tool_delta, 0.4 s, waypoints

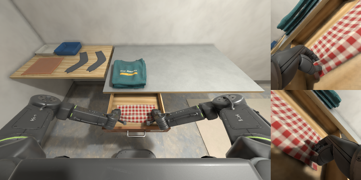R 139 689 271, 0 100 1, -3 -1 100, 17, tips 13 25 104, 19 54 107, 3 55 106, -13 58 104, -26 58 94. L -127 688 273, 0 100 1, -2 1 -100, 17, tips 13 -26 105, 17 -54 107, 3 -57 107, -12 -58 104, -27 -59 95. Base. Head 0 52. Camera 1401, 0 79 61, 100 0 0

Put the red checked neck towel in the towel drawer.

R500504500500500500535t500482501i499518498m500516499r502514497l503515497 L500496501500500500536t499519500i500482498m500485498r502486497l504485497 B500500500
